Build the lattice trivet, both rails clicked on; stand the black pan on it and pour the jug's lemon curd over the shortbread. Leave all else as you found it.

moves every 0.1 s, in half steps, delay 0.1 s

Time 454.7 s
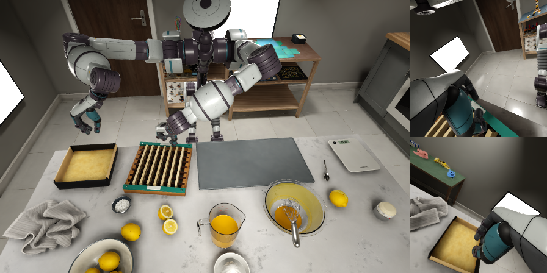C544 R380665429501600500400501501015t522540653i530575654m506576655e345616525 L450715460499600504583503444012t524465633i526419635m509446593e562612477

L500500500500462500500
L500500500498462499500
L503500499498462499500
L502500501498462499500
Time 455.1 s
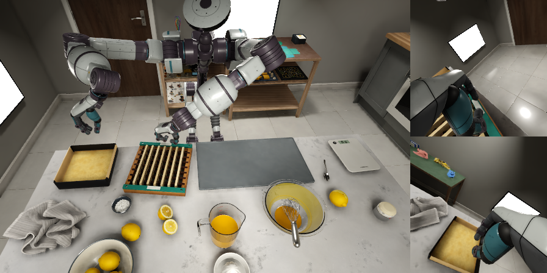C544 R380665429501600500400501501015t522540653i530575654m506576655e345616525 L450715459499600504595502470012t524465633i526419635m509446593e565605480

L502500501500462500500
L500500500500462500500
L500500500498462499500
L500500500498462499500
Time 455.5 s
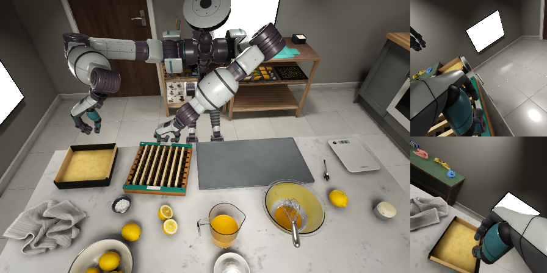C544 R380665429501600500400501501015t522540653i530575654m506576655e345616525 L451715459498600504600502498012t524465633i526419635m509446593e563594484

L500500500498462499500
L502500501498462499500
L502500501498462499500
L500500500498462499500
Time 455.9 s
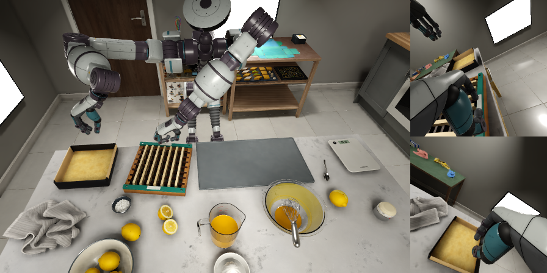C544 R380665429501600500400501501015t522540653i530575654m506576655e345616525 L451715459497600502596502527012t524465633i526419635m509446593e554582491

L500500500499462497500
L500500500499462497500e432458540
L500502500497462496500
L500502500497462496500
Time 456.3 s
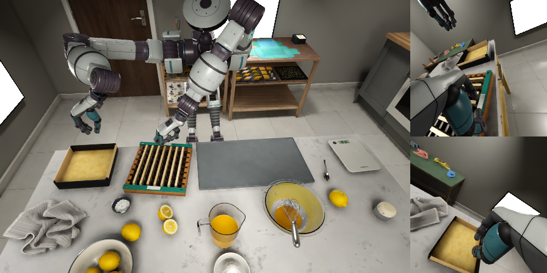C544 R380665429501600500400501501015t522540653i530575654m506576655e345616524 L451715459498600502585501553012t524465633i526419635m509446593e541572499

L500500500498462499500
L500500500498462499500e436476537
L500500500498466499500
L500500500499480497500e470492517
